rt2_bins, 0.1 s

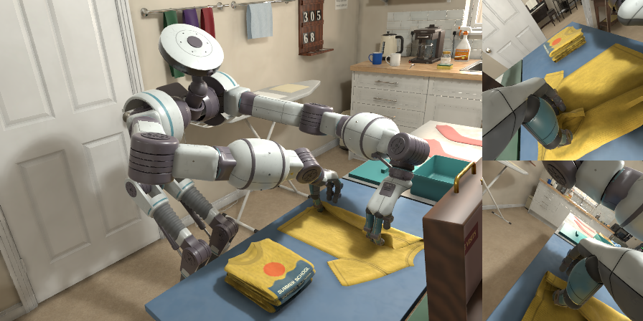R 705 1 828, 3 16 -99, 18 97 17, 46, tips 21 24 153, 30 91 154, 6 91 154. L 921 -97 839, 3 15 -99, 18 97 16, 47, tips 22 -25 153, 30 -92 155, 6 -91 154. Base. Camera 1148 -1053 1485, -55 73 -39, 81 58 -7

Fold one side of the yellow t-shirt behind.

0 128 131 128 128 128 128 155 128 128 128 128 128 128 128 128 128 128 128 128 128 128 128 155 128 128 128 128 128 128 128 128 128 128 128 128
